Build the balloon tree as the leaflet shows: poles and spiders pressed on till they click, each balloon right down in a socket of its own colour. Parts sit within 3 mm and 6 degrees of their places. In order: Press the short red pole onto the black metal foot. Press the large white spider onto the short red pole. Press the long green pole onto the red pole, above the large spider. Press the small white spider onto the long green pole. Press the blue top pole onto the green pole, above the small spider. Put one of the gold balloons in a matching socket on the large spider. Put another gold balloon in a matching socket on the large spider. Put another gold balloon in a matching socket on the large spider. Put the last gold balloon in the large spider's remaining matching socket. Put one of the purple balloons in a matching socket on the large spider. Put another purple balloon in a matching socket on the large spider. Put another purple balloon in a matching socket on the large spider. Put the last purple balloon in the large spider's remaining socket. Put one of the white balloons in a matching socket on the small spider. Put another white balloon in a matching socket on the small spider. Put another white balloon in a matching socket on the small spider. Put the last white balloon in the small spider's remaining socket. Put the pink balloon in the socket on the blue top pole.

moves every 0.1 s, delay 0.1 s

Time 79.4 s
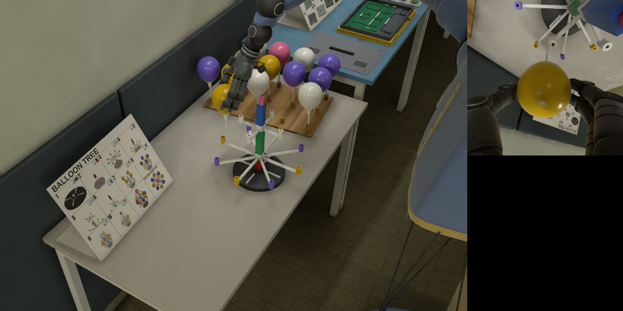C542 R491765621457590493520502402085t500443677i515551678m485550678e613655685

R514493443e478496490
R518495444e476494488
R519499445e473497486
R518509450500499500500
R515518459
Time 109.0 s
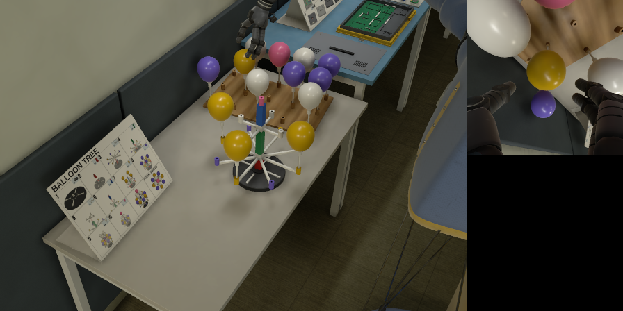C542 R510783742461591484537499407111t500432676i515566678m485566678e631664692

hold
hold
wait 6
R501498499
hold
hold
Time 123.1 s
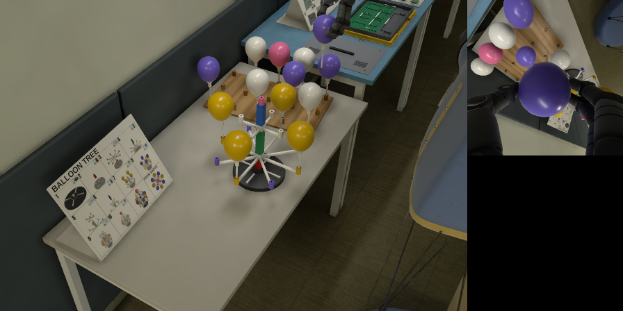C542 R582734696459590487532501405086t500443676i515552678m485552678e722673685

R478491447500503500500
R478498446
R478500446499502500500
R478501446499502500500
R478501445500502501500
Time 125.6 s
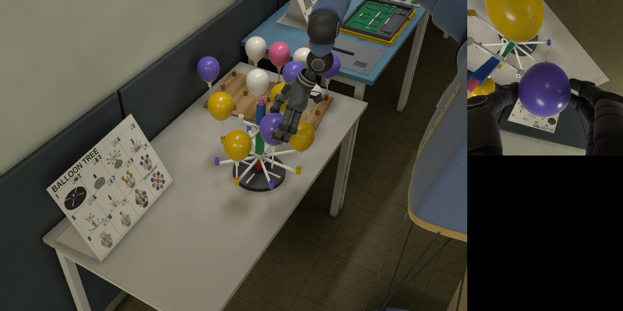C542 R531767578456590498511504401086t500443676i515552678m485552678e598652677

R501529499e505529506
R501516499e507516505
Re508509505
hold
hold
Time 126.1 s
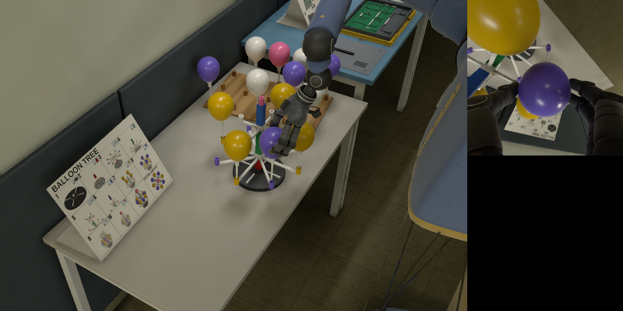C542 R531773578456590498511503401086t500443676i515552678m485552678e597659678

R501500499
hold
hold
R501501498
R502504497
R501505498
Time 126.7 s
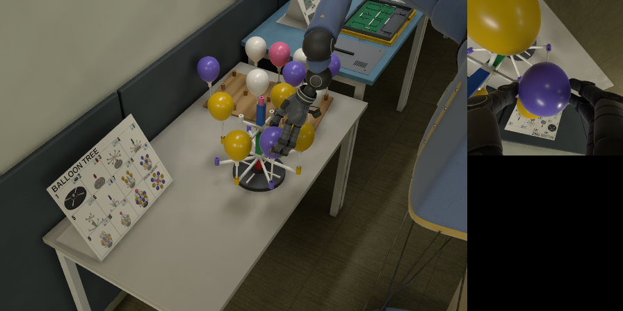C542 R531774578456590498511504401086t500443676i515552678m485552678e597661678

R500504498
R500505498
R500505498
R500504499
hold
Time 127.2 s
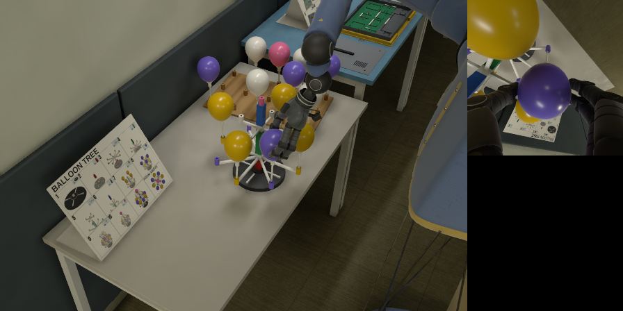C542 R531777578456590498511503401085t500444676i515551678m485551678e597663678

hold
R501499499500500500500
R501497499
R500495498
R500494498
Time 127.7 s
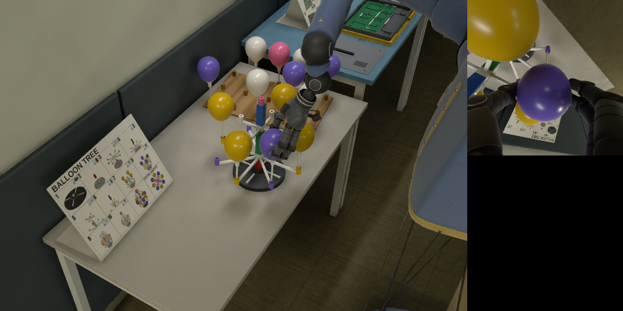C542 R531776578456590498511503401084t500444676i515551678m485551678e598663678

R501495498
R501496498
hold
hold
hold
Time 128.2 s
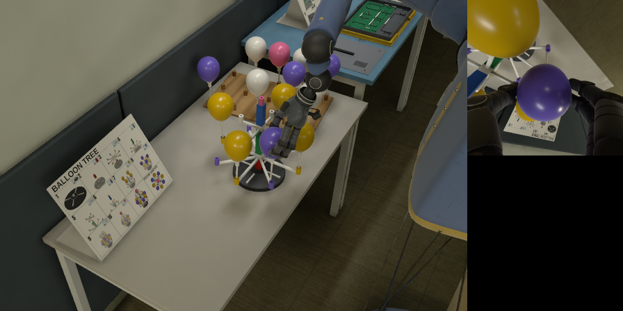C542 R531775578456590498511503401084t500444676i515551678m485551678e597662678

R503500498
R504500498
R503500497
R502500497
Re504501502
hold
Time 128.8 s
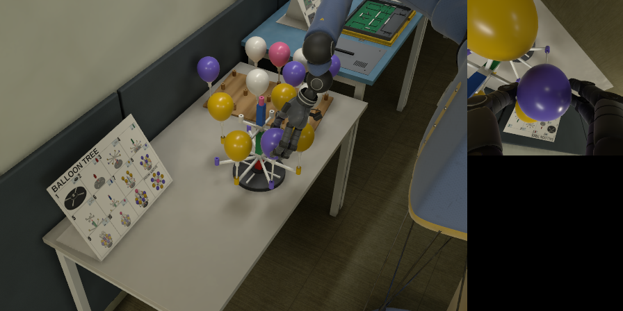C542 R532776577456590498511503401084t500444676i515551678m485551678e597662678

hold
hold
R501500499
hold
R500502498
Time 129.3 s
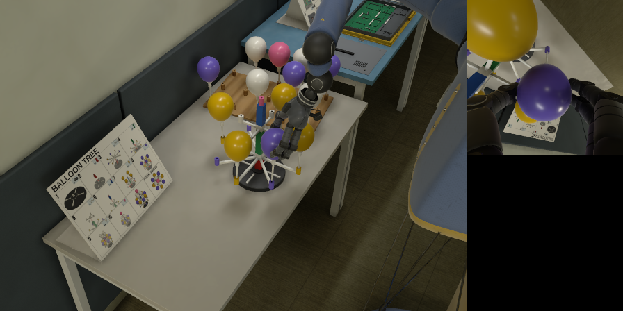C542 R532776578456590498511503401084t500444676i515551678m485551678e597662678

R499503498
R499505498
R500505498
hold
hold
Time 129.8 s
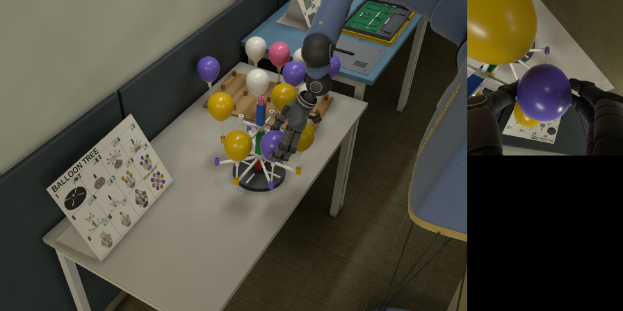C542 R532779577456590498511503401084t500444676i515551678m485551678e597664678

hold
R501503499
R501508499
R501510499
R500508498
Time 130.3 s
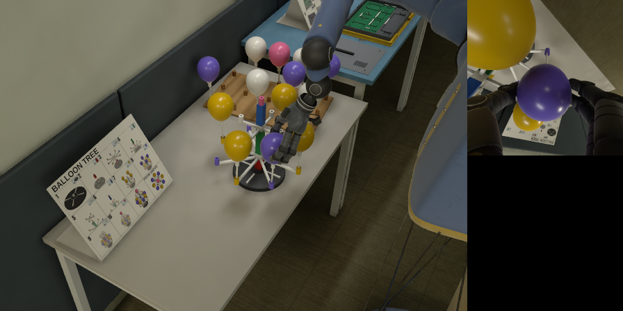C542 R532782577456590498511503401084t500444676i515551678m485551678e597667678

R501505498e504504502
R501503498
hold
hold
hold
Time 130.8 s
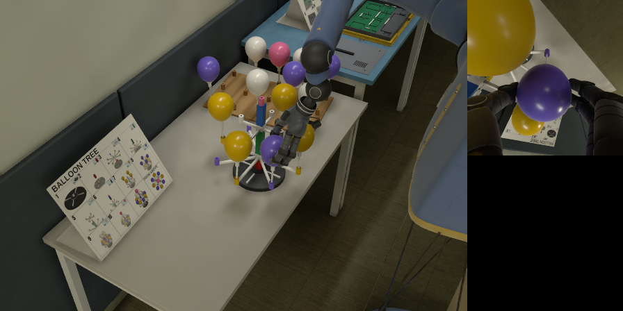C542 R532783577456590498511503401085t500444676i515551678m485551678e597668678

Rt500509500i500493500m500493500
R501500499t500503500i500497500m500498500
Rt500499500i500501500m500501500
R501497498t500498500i500502500m500502500
R501484498t500497500i500503500m500503500
R501468499t500496500i500504500m500504500
R502455504t500489500i500513500m500513500e513467505
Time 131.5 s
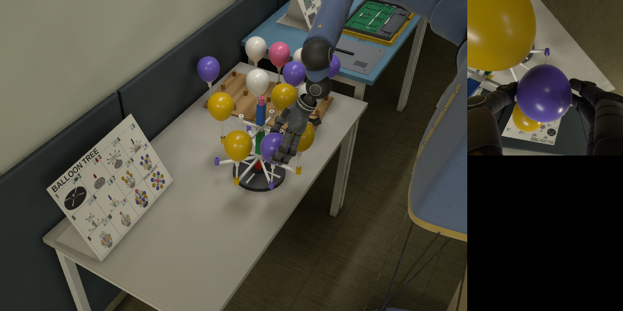C542 R532775578455590498511503401094t500439676i515555678m485555678e598663678

R503449511i500512500m500512500e525463510
R506455525500498500500t500495500m500509500e549473521
R509468539500497499500
R512484549500497499500
R511496552500498500500
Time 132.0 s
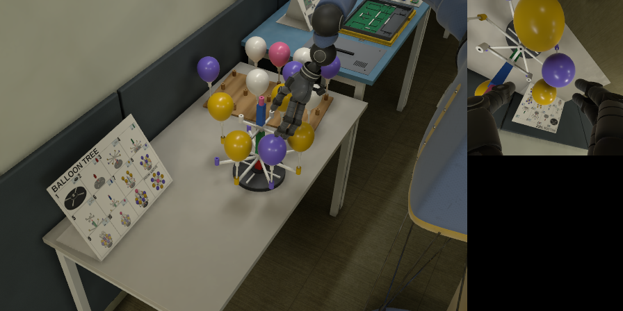C542 R535758594456590496514503401112t500432676i515566678m485566678e623652688

R511503553500498500500e576516521
R511505553500497500500e575516516
R511505553500497500500e574517512
R512505553500497500500e567515507
R512505554500497500500e561512503
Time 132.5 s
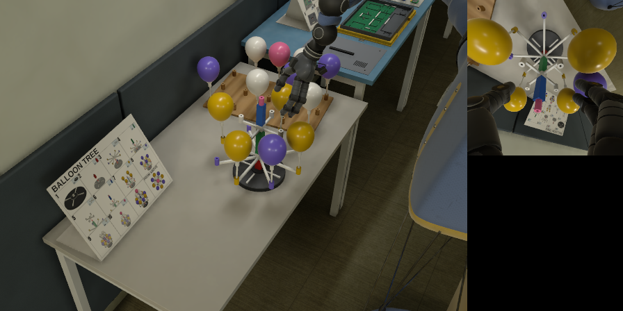C542 R542762626457590493520502402112t500432676i515566678m485566678e659660696

R512505555500497500500
R512506555500498500500
R512505554500498500500
R511505554500498500500
R511505554500497500500e534506496
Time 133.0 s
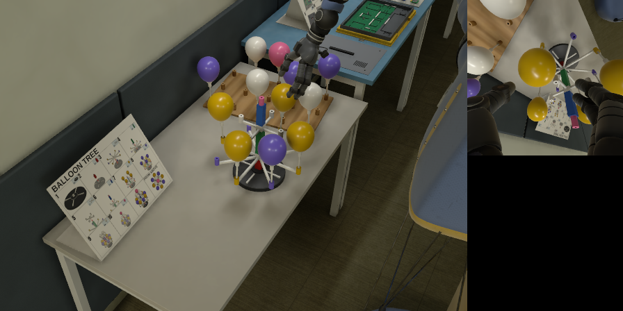C542 R547765652458590490525501403112t500432676i515566678m485566678e684666695

R512505554500497499500e527503496
R512505554501498499500
R512505554501498500500
R512505554500497500500
R512505554500497500500
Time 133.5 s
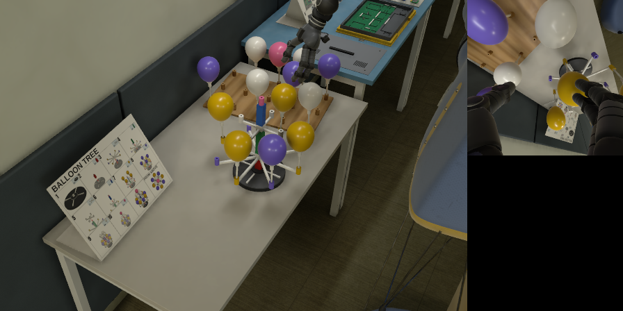C542 R554769685459590486531500405112t500432676i515566678m485566678e696668693

R512505553501498500500
R512507553501498500500
R511509553501498499500
R510515547501498499500e491499502
R508521539501498500500e490499503
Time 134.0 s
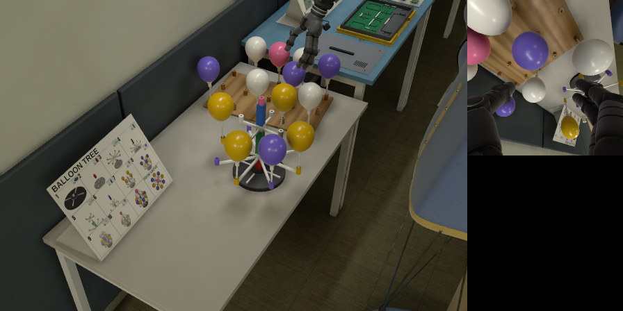C542 R560774710461591484536499407112t500432676i515566678m485566678e696669693

R506522525
R503519510
R501510501
R501503499
hold
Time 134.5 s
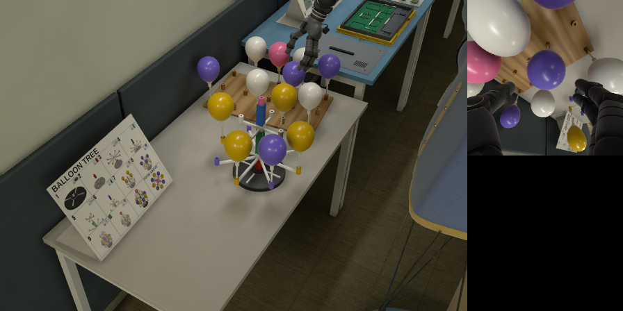C542 R561783718461591484537500407112t500432676i515566678m485566678e694670694

hold
hold
hold
hold
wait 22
R500507498t500511500i500494500m500495500
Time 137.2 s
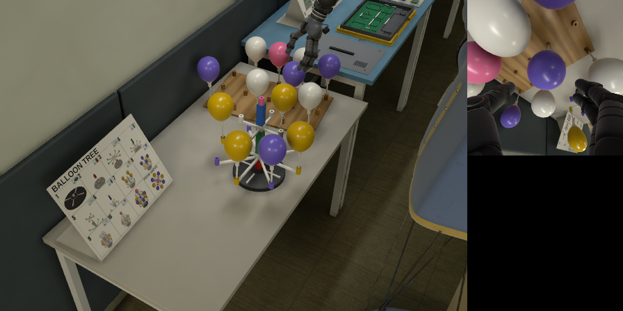C542 R561783718460591485536500407112t500432676i515566678m485566678e694670694

R500516497
R500524497t500507500i500494500m500495500
R500526498t500500501i500494500m500495500
R500524498t500498500i500494500m500495500
R501517498t500499500i500494500m500495500
